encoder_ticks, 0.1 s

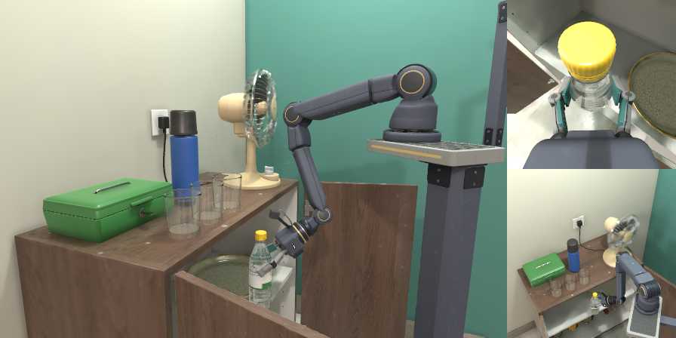R joints -34 100 8 106 -36 -70 -26, 279 341 641, 10 82 -57, 99 -12 0, 61. Camera -558 675 1080, 92 -35 -18, -36 -93 0
1656,3186,2140,3252,1643,1257,1749,61

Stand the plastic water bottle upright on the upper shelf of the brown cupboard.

1632,3226,2183,3136,1704,1325,1772,57
